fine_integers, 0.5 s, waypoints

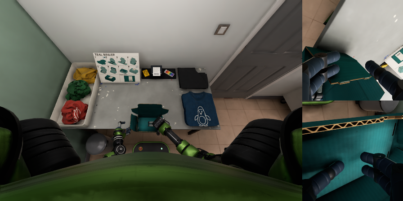R 326 -7 30, 19 48 -85, -6 87 48, 26, tips 0 -22 145, 12 21 147, -12 21 146. L 291 202 117, 63 -16 -76, 70 54 47, 40, tips 0 29 146, 12 -28 147, -12 -28 147. Base. Head 0 65. Camera 89 3 1022, 43 0 -90, 0 -100 0
32562,-657,2957,-106,28443,7430,2589,0,-2205,14535,1151,2065,14700,-1151,2124,14646,29132,20224,11663,12315,21141,2471,3994,0,2894,14586,1151,-2808,14675,-1152,-2813,14665,0,0,0,14,11306

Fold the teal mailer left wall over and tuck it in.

32379,-973,2337,-112,28501,7393,4802,0,-4427,14838,1151,2076,14695,-1152,2131,14641,31241,16388,11708,9214,23547,-2156,3997,0,2877,14583,1152,-2832,14719,-1152,-2821,14678,-1,10,5,12,11282
